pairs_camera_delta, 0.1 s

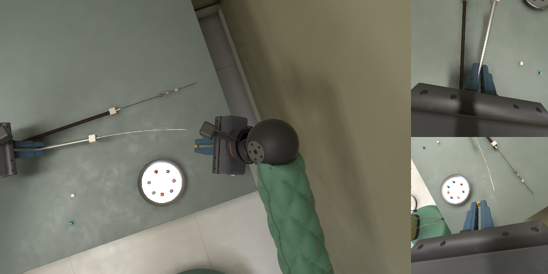R -9 20 796, -59 3 81, 5 -100 8, 7. L -386 27 851, 48 -1 88, 17 98 -8, 7. Camera 1677, 1 -8 -100

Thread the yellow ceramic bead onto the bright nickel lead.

R: position x=+0 y=-5 z=+5 rotation rx=+0.4 ry=-5.9 rz=+0.5 grip=-2 | L: position x=+0 y=+0 z=+0 rotation rx=+0.0 ry=+0.1 rz=+0.0 grip=-7
